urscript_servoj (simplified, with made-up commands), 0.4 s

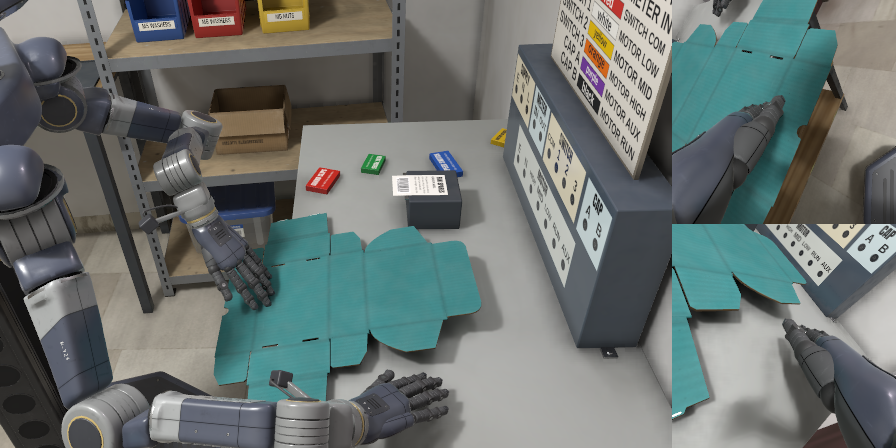R joints 71 46 -43 67 71 -73 -57, 526 -470 789, 21 10 -97, 89 40 23, 29, tips 56 104 74, 26 142 99, 4 153 102, -17 144 98, -40 121 88. L joints 9 59 -85 109 44 -86 44, 320 -81 807, -13 15 -98, -63 75 20, 29, tips 55 -104 75, 26 -141 100, 5 -154 101, -18 -145 97, -39 -121 88. Torso joints 485. Base. Camera 340 -991 1614, 18 77 -61, 96 -26 -4
right: servoj([1.2371, 0.7975, -0.7483, 1.1710, 1.2456, -1.2756, -0.9997])
right: rq_move(178)
right: set_thumb([0.056, 0.104, 0.074])
right: set_index([0.026, 0.142, 0.099])
right: set_middle([0.004, 0.153, 0.102])
right: set_ring([-0.017, 0.144, 0.098])
right: set_little([-0.040, 0.121, 0.088])
left: servoj([0.1540, 1.0316, -1.4757, 1.9099, 0.7666, -1.4991, 0.7679])
left: rq_move(178)
left: set_thumb([0.055, -0.104, 0.075])
left: set_index([0.026, -0.141, 0.100])
left: set_middle([0.005, -0.154, 0.101])
left: set_ring([-0.018, -0.145, 0.097])
left: set_little([-0.039, -0.121, 0.088])
set_torso([0.485])
set_base([0.000, 0.000, 0.0000])

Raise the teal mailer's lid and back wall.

right: servoj([1.0733, 0.8633, -0.6987, 0.8847, 1.4425, -1.3202, -1.3468])
right: set_thumb([0.056, 0.104, 0.075])
right: set_index([0.026, 0.144, 0.096])
right: set_middle([0.005, 0.154, 0.102])
right: set_ring([-0.017, 0.145, 0.098])
right: set_little([-0.040, 0.123, 0.085])
left: servoj([0.1542, 1.0293, -1.4780, 1.9040, 0.7692, -1.4995, 0.7648])
left: rq_move(183)
left: set_thumb([0.055, -0.104, 0.074])
left: set_index([0.027, -0.144, 0.096])
left: set_middle([0.004, -0.152, 0.103])
left: set_ring([-0.018, -0.145, 0.098])
left: set_little([-0.040, -0.123, 0.085])
set_base([0.000, 0.000, -0.0001])
